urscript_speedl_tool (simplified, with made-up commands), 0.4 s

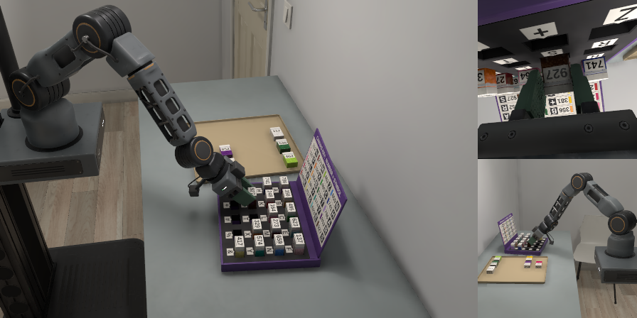R 31 739 863, 68 73 6, -8 -1 100, 33. Base. Camera 804, 1 59 81, 100 -2 0

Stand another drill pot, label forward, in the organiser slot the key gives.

speedl(in_tool([0.016, -0.001, 0.018, 0.00, 0.00, 0.00]), a=5)
rq_move(175)
set_base([0.000, 0.000, 0.000])
